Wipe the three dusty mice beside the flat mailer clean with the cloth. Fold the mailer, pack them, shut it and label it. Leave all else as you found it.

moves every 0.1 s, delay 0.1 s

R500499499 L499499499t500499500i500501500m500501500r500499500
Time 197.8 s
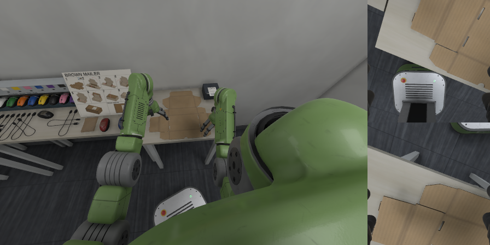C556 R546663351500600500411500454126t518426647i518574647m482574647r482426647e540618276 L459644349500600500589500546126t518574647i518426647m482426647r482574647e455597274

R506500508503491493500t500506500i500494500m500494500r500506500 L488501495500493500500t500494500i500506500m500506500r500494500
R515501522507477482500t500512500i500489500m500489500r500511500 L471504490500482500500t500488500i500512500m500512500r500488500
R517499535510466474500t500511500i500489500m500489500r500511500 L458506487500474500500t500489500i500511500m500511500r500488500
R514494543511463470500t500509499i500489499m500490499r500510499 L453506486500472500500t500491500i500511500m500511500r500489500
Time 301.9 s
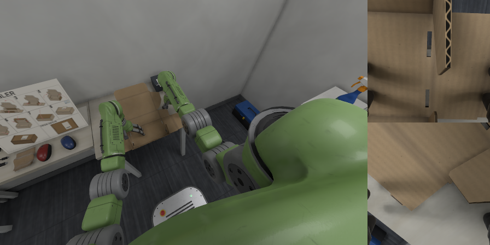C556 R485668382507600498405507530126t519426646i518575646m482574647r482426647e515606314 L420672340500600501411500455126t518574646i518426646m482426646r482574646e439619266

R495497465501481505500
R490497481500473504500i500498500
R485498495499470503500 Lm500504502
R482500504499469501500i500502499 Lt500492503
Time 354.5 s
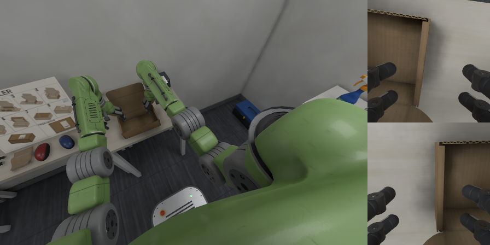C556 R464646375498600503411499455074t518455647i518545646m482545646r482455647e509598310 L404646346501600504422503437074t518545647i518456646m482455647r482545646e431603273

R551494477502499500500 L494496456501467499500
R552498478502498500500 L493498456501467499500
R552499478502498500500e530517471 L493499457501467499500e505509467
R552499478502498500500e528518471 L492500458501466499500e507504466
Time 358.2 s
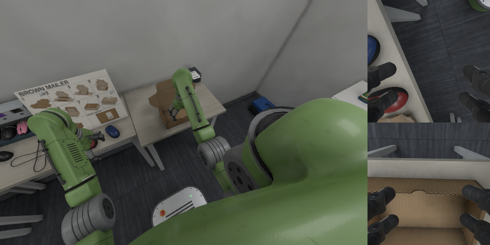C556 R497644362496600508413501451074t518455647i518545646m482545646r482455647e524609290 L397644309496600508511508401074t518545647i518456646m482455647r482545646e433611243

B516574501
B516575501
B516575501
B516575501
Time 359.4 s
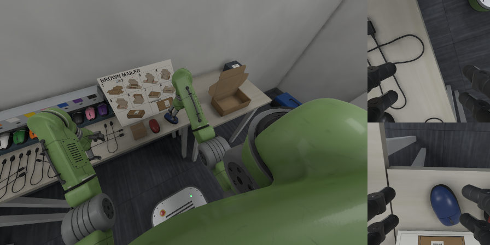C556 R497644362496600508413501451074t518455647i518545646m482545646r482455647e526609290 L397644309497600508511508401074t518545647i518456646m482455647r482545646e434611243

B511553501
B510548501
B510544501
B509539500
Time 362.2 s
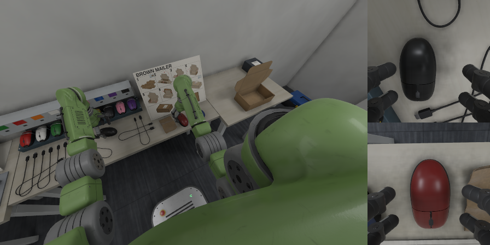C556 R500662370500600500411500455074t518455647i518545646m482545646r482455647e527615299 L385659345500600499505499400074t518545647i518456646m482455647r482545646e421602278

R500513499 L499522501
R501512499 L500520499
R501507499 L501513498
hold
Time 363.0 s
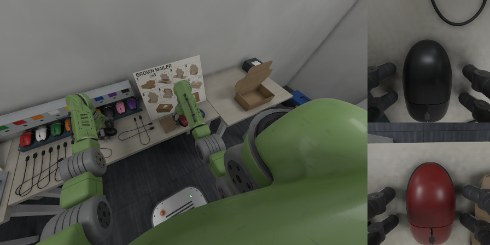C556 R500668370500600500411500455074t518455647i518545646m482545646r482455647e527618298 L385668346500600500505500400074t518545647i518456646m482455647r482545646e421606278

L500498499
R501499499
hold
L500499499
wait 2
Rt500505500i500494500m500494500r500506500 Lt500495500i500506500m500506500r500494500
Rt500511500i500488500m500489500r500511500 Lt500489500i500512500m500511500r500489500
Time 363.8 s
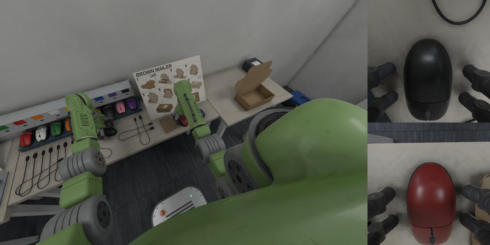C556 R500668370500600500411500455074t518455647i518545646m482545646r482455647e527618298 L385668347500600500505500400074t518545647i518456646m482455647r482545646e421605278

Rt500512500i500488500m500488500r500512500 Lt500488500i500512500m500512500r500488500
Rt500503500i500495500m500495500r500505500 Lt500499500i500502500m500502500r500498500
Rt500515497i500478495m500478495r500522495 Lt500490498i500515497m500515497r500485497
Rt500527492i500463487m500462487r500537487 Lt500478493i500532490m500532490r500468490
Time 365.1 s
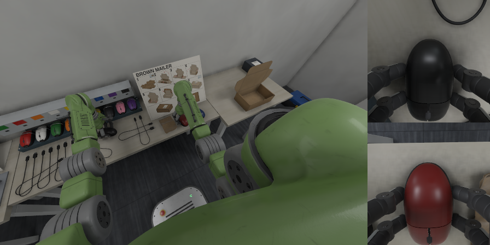C556 R500668370500600500411500455048t518468646i518532646m482532646r482468646e527618298 L385668347500600500505500400047t518532646i518469646m482468646r482532646e421605278

Li500525493r500475493
R501492499i500479494 L501491499t500484496i500524493m500524493r500476493
R501479499t500514496 L501476499t500485496i500523494m500523494r500477494
R500468498 L502463498500502500500
R498464497 L505459495500505500500
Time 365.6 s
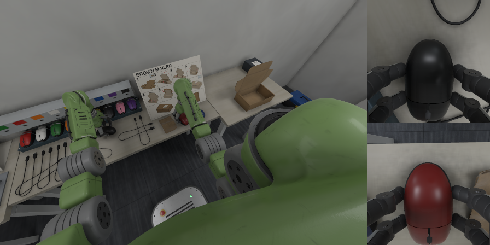C556 R500661370500600500411500455048t518468646i518532646m482532646r482468646e527614298 L385660346500600501504501400048t518532646i518469646m482468646r482532646e421603277

R493466493501500500500t500515496i500478494m500477494r500523494 L512465489500512501500
R484469486502500501500 L520475481500521502500
R474475477502500501500t500516496i500477493m500476493r500524493 L527484475500527502500
R467481471503499502500 L529489473500530502500
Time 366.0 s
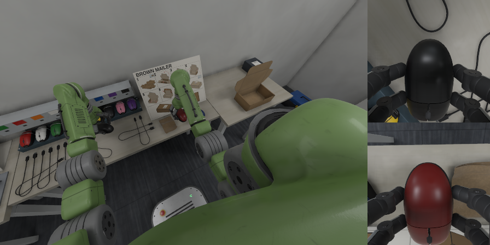C556 R494649365499600503411500455048t518468646i518532646m482532646r482468646e525608295 L392649340498600502478501402048t518532646i518469646m482468646r482532646e427602271

R463487468503499502500 L530493473500531502500
R462488468504499502500e493502483 L529494474501531502500
R470491475503500502500e493506490 L529495474500531501500
R485495487 L529494474500531501500
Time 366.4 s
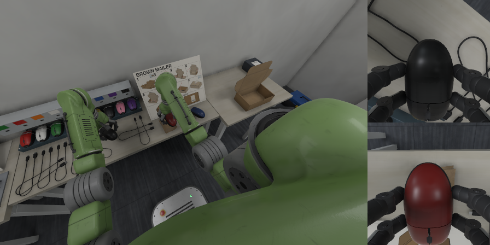C556 R479644353496600508411501454048t518468646i518532646m482532646r482468646e523609289 L404646330496600505439502421048t518532646i518469646m482468646r482532646e435605259

L529494475500531502500
L530495475500531502500e516508472
L524496479500524502500
R501499499 L513498488500513500500
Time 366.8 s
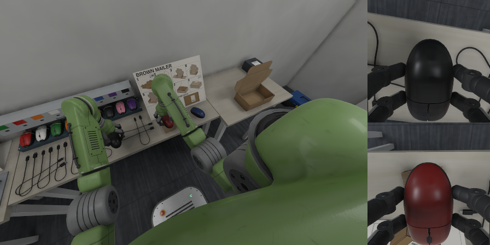C556 R478643352496600508411500454048t518468646i518532646m482532646r482468646e522609289 L415643321495600508413500451048t518532646i518469646m482468646r482532646e442607247

hold
hold
L500500500499500500500
L500499499
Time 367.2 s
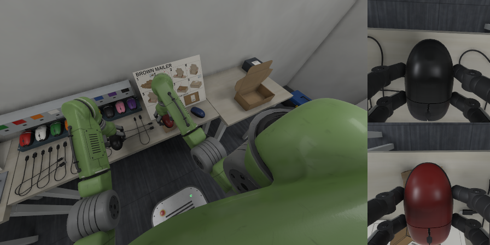C556 R478643352496600508411500454048t518468646i518532646m482532646r482468646e523609289 L416643320496600508411500454048t518532646i518469646m482468646r482532646e442606247

hold
hold
hold
L501501499
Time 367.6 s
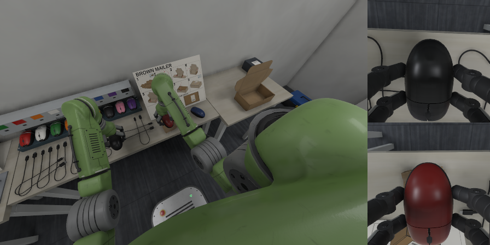C556 R478643352496600508411500454048t518468646i518532646m482532646r482468646e523609289 L416643320496600507411500454048t518532646i518469646m482468646r482532646e442606247

hold
hold
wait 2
B500497500
B499492500
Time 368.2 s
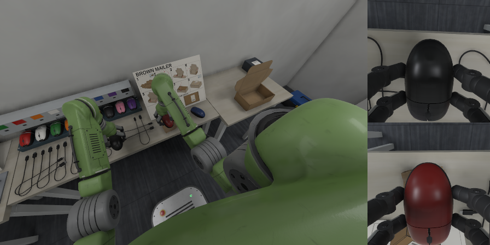C556 R478643352496600508411500454048t518468646i518532646m482532646r482468646e523609289 L416643320496600507411500454048t518532646i518469646m482468646r482532646e443606247

B498486500
B498481500
B497475499
B496469499
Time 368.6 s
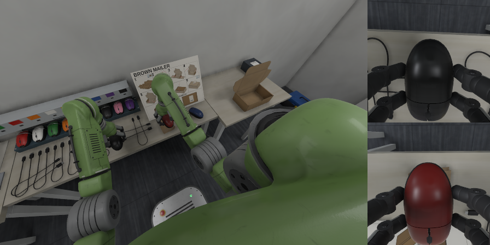C556 R478643353496600508411500454048t518468646i518532646m482532646r482468646e525609290 L416643320496600508411500454048t518532646i518469646m482468646r482532646e444606248

B496464499
B496459500
B495455499
B494450499
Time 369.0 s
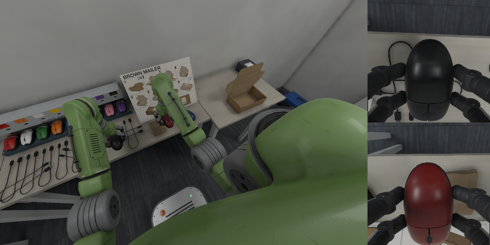C556 R478643353496600508411500454048t518468646i518532646m482532646r482468646e526609290 L416643320496600508411500454048t518532646i518469646m482468646r482532646e445606248

B494446499
B493441499
B493438499
B492435499
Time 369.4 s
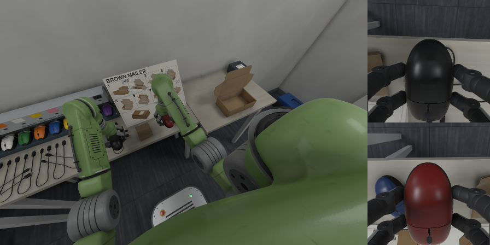C556 R478643352496600508411500454048t518468646i518532646m482532646r482468646e526609290 L416643320496600508411500454048t518532646i518469646m482468646r482532646e446606248

B492433499
B492431499
B492429499
L501499499 B491427499
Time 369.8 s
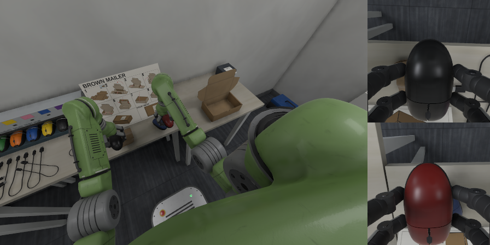C556 R478643352496600508411500454048t518468646i518532646m482532646r482468646e526609290 L416643320496600507411500454048t518532646i518469646m482468646r482532646e446606248

B491425498
B491425498
B492425499
B492426499
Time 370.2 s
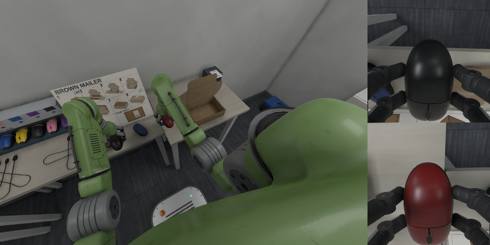C556 R478643352496600508411500454048t518468646i518532646m482532646r482468646e526609290 L416643320496600507411500454048t518532646i518469646m482468646r482532646e446606248

B492427499
B491428498
B491429499
B492431499
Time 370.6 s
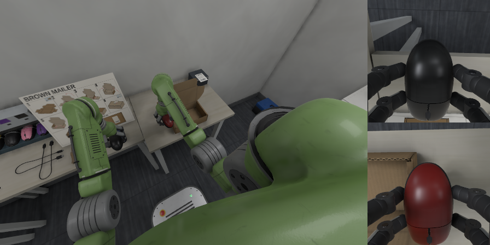C556 R478643352496600508411500454048t518468646i518532646m482532646r482468646e526609290 L416643320496600507411500454048t518532646i518469646m482468646r482532646e446606248

B492434499
B493437499
B493440499
B494444499
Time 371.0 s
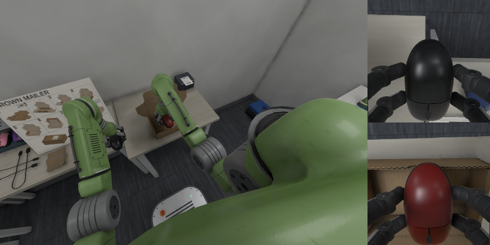C556 R478643352496600508411500454048t518468646i518532646m482532646r482468646e525609290 L416643320496600507411500454048t518532646i518469646m482468646r482532646e445606248

B494449499
B495453499
B495457499
B495462499
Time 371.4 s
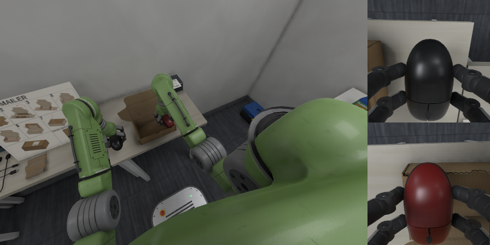C556 R478643352496600508411500454048t518468646i518532646m482532646r482468646e524609290 L416643320496600507411500454048t518532646i518469646m482468646r482532646e444606247

B496467500
B497473500
B498478500
B498484499
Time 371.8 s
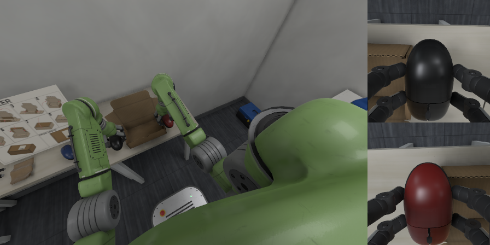C556 R478643352496600508411500454048t518468646i518532646m482532646r482468646e523609289 L415643320496600507411500454048t518532646i518469646m482468646r482532646e442606247

B499490499
B499496500
hold
hold
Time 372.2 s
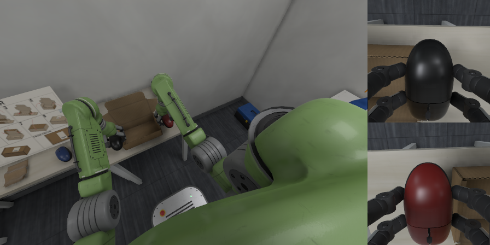C556 R478643352496600508411500454048t518468646i518532646m482532646r482468646e522609289 L415643320496600507411500454048t518532646i518469646m482468646r482532646e442606246

hold
hold
hold
R478501498498500499500 L498499502499500500500
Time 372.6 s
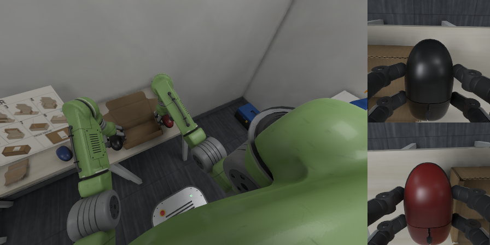C556 R478643352496600508411500454048t518468646i518532646m482532646r482468646e523609289 L416643320496600507411500454048t518532646i518469646m482468646r482532646e443606247

R454502495497500498500 L494499504t500486497m500522494
R441502494497500498500 L491500506499500499500
R441503494496500499500 L490500506498500499500
R447507494497500499500 L491500506498500499500
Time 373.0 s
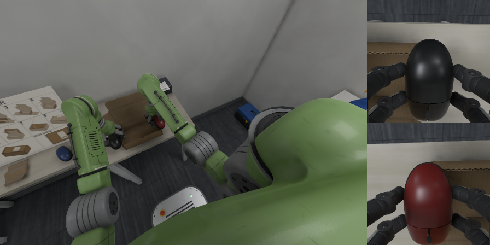C556 R461645351499600504411501454048t518468646i518532646m482532646r482468646e510603296 L413643322497600506411500454048t518532646i518469646m482468646r482532646e440605250

R456513495497500499500 L493499506499500499500
R474524496 L493499506499500499500
R490532498 L493499506
R500534499 L493499506499500500500
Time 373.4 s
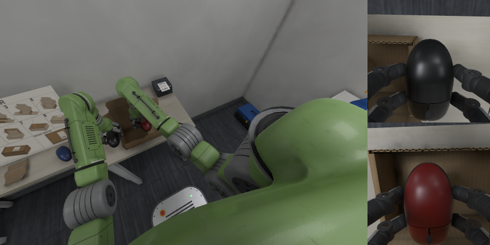C556 R446652349501600499411501454048t518468646i518532646m482532646r482468646e502604299 L410644325499600503411500454048t518532646i518469646m482468646r482532646e438603255

R501530499 L493499506498501500500
R501524499 L492499506498501499500
R501520499 L493500505
R501511499 L496499503
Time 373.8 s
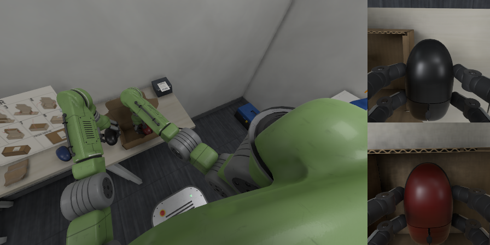C556 R445664349500600500411500454048t518468646i518532646m482532646r482468646e503610298 L406644328500600500411500455048t518532646i518469646m482468646r482532646e435601259

hold
hold
hold
Rt500511498i501483496m501482496r501518496
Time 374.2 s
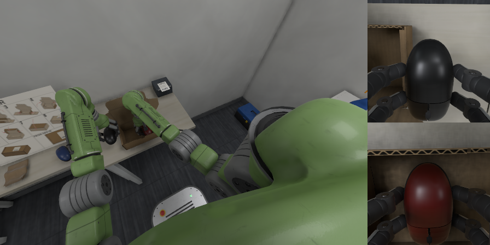C556 R445666349500600500411500454048t518468646i518532646m482532646r482468646e503611298 L406644328500600501411500455048t518532646i518469646m482468646r482532646e435601259

Rt500504499i500494499m500494499r500506499
Rt500499500i500501500m500501500r500499500
Rt500499500i500501500m500501500r500499500 L500499499499500500500
Rt500499500i500502500m500502500r500499500
Rt500498500i500502500m500502500r500498500 L501499499
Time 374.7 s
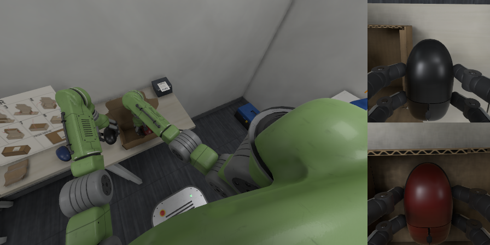C556 R445666349500600500411500454052t518466646i518534646m482534646r482466646e503611298 L405644328500600500411500455048t518532646i518469646m482468646r482532646e435601259

Rt500495500i500505500m500505500r500495500
Rt500496500m500504500r500496500
hold
hold
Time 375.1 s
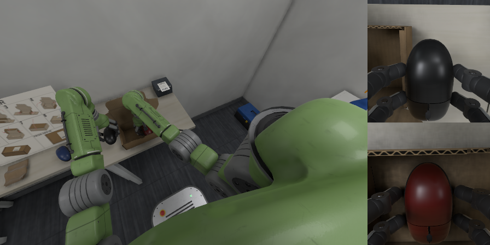C556 R445666349500600500411500454061t518462646i518538646m482538646r482462646e503611298 L406644328500600500411500455048t518532646i518469646m482468646r482532646e435601260

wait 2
R501497500
R501486500
R500473499
R500466499
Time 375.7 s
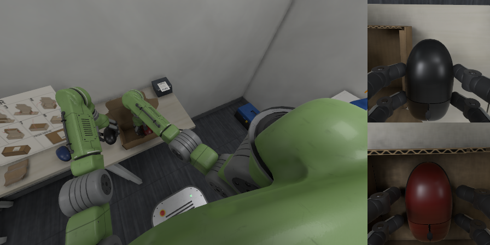C556 R445663349500600500411500454061t518462646i518538646m482538646r482462646e503608298 L406644328500600500411500455048t518532646i518469646m482468646r482532646e435601259

R503465500
R512469505
R524474510 L504499501
R536483516 L520500510
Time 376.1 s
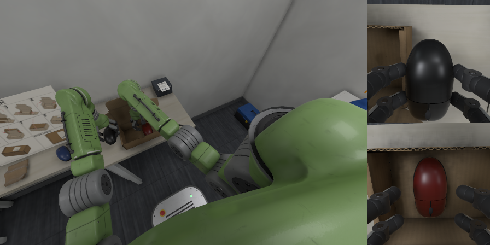C556 R448650351500600500411500454061t518462646i518539646m482538646r482462646e505602299 L406644328500600500411500455048t518532646i518469646m482468646r482532646e435601260

R543488519 L537501519
R547492521 L547502524
R545493520 L546503524
R529495513 L538510519
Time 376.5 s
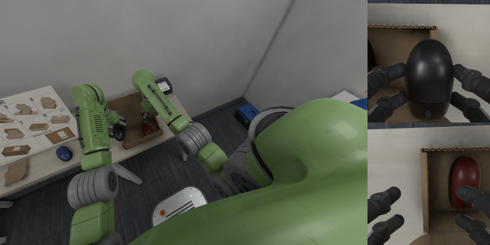C556 R465645359500600500411500454061t518462646i518539646m482538646r482462646e513601300 L420645336500600499411499455048t518532646i518469646m482468646r482532646e441602265

L526519513
L513528505
L504531501
L500531498
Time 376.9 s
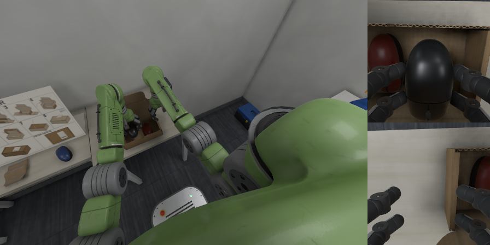C556 R470644361500600500411500454061t518462646i518539646m482538646r482462646e514601300 L429654341499600499411499455048t518532646i518469646m482468646r482532646e443608267

L501527499
L505521501
L509514503
L513506506
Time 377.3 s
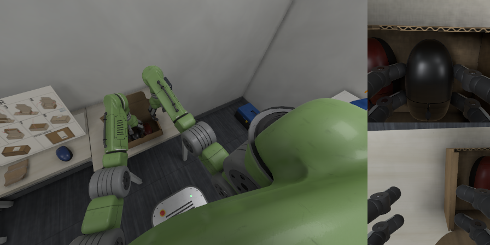C556 R470644361500600500411500454061t518462646i518539646m482538646r482462646e514601301 L430664342500600499411499455048t518532646i518469646m482468646r482532646e444613267

L515502507
L517499507
L516499506
L511499504
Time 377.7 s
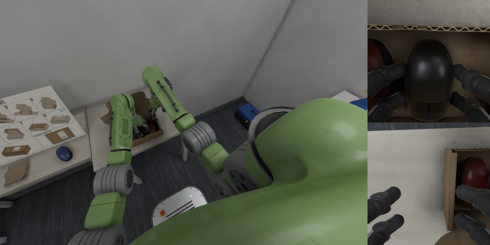C556 R470644361500600500411500454061t518462646i518539646m482538646r482462646e514601301 L437665345500600500411500455048t518532646i518469646m482468646r482532646e446613269

L503499501e501497502
Re499500501 L494499496e497497498
L487499492
L484500490
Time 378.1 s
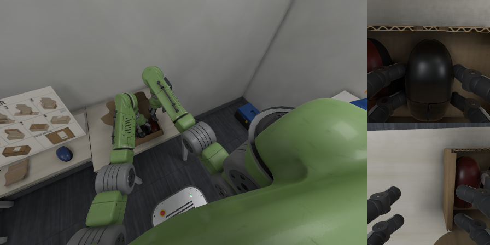C556 R470645361500600500411500454061t518462646i518539646m482538646r482462646e514602300 L437666345500600500411500455048t518532646i518469646m482468646r482532646e446613268

L484499492
L487500493
R501499499 L490501494
L495501496
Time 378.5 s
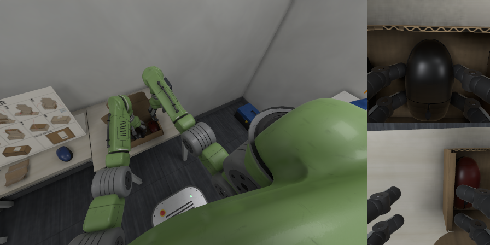C556 R470645361500600500411500454061t518462646i518539646m482538646r482462646e514602301 L431667342500600500411500455048t518532646i518469646m482468646r482532646e444614266

hold
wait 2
L500499499
hold
hold
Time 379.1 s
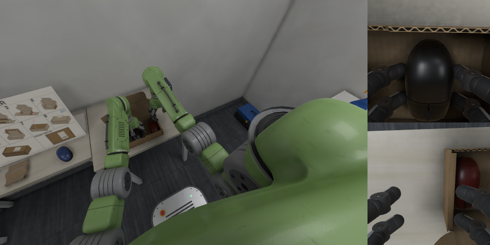C556 R470645361500600500411500454061t518462646i518539646m482538646r482462646e514602301 L430667341500600500411500455048t518532646i518469646m482468646r482532646e444614266

Rt500505500i500495500m500495500r500505500 L500499500t500493499i500512498m500511498r500488498
Lt500499500i500501500m500501500r500499500
Rt500505500m500495500r500505500 L500499499t500501500i500499500m500499500r500501500
Rt500505500i500495500m500495500r500505500 Lt500501500i500499500m500499500r500501500
Rt500505500i500495500m500495500r500505500 Lt500502500i500498500m500498500r500502500
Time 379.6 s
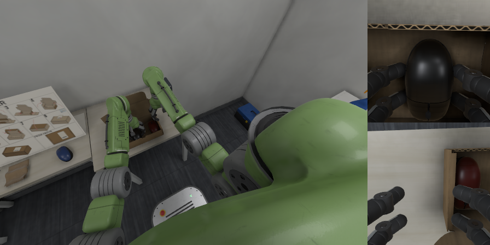C556 R470645361500600500411500454051t518467646i518534646m482534646r482466647e514602300 L430667342500600500411500455051t518534647i518467646m482466646r482534647e444614266

Rt500505500m500495500r500505500 Lt500503500i500498500m500498500r500502500
Rt500505500i500495500m500495500r500505500 Lt500505500i500495500m500495500r500504500
Rt500504500i500496500m500495500r500505500 Lt500503500
Rt500504500i500496500m500495500r500505500 Lr500503500
